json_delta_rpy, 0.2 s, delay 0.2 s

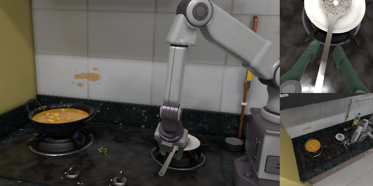R 312 26 991, -1 -59 -81, -98 16 -10, 32. Camera 271 777 1373, 19 -95 -25, -98 -21 4

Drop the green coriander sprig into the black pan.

{"arm": {"position": {"x": 13.0, "y": 2.9, "z": 14.3}, "rotation": {"roll": 1.8, "pitch": -3.6, "yaw": -6.1}, "grip": 0.35}}
